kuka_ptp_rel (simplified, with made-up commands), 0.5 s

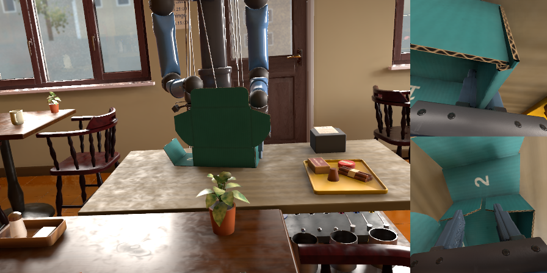R joints -24 3 97 -2 -96 -55, 435 -67 85, 8 -1 -100, -98 20 -8, 52. L joints -5 -4 91 3 -63 -8, 495 168 30, 41 -9 -91, 21 98 0, 13. Torso joints 743. Base. Camera 1863 85 484, -96 -8 -26, -6 100 -7

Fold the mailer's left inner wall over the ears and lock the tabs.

R: GRIP(52.0)
L: PTP_REL {A1 -0.82, A2 -0.35, A3 -0.19, A4 -2.34, A5 1.57, A6 1.07}
L: GRIP(36.1)
